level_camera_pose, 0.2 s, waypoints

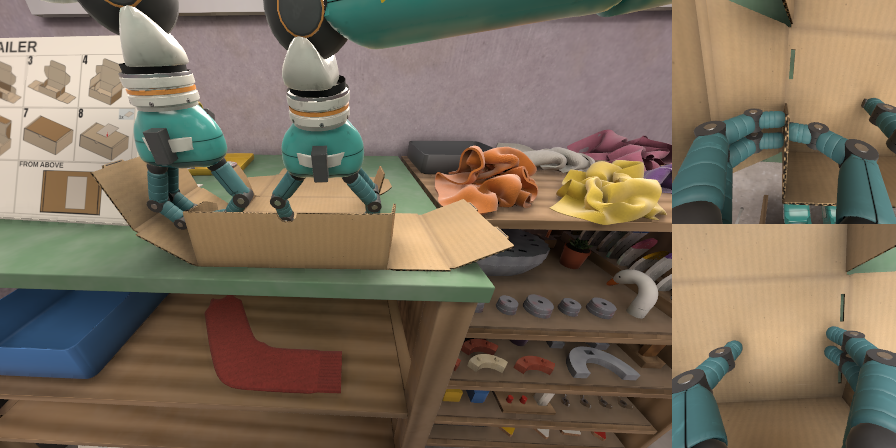R -11 169 312, 4 97 26, 100 -3 -3, 91, tips 0 -55 145, 12 53 147, -12 53 146. L -166 160 295, 1 99 13, 100 0 -2, 0, tips 0 10 128, 12 -6 130, -12 -6 129. Base. Head 0 29. Camera 1040, 0 47 88, 100 0 0
R497542328504597526600497497091t500500500i500500500m500500500 L458540324501599513600500498000t500500500i500500500m500500500 B500500500 E500500

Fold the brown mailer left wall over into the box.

R498547328504597525600497499076t500501500m500493502 L458540325501599513600500499001t500502500i500498500m500498500
